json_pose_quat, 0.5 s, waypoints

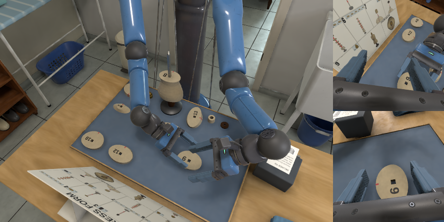R 553 310 64, 1 86 -50, 100 -1 -1, 83. L 640 362 197, 35 -76 -55, -91 -42 0, 82. Base. Camera 929 463 821, -53 -33 -78, -48 88 -5
{"right": {"position": [0.553, 0.310, 0.064], "rotation": [0.352, -0.617, -0.608, -0.353], "gripper": 0.083}, "left": {"position": [0.640, 0.362, 0.197], "rotation": [0.255, 0.741, -0.474, 0.401], "gripper": 0.082}, "base": [0.000, 0.000, 0.000]}

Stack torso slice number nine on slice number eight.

{"right": {"position": [0.552, 0.311, 0.027], "rotation": [0.354, -0.615, -0.611, -0.351]}}
